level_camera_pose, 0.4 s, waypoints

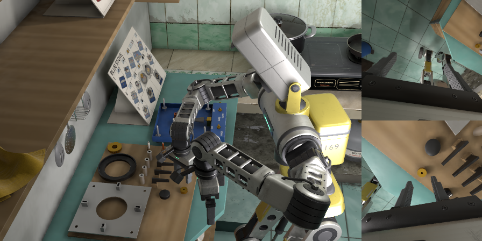R -50 1249 1301, 1 100 -1, -72 1 70, 42. L 25 1017 947, 0 100 0, -11 0 99, 110. Base. Camera 1338, -3 61 79, 100 5 0
R487812575501600499428501570042 L506754487500600500489500599110 B500500500

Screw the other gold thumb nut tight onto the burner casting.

R487829575501600499423501564042
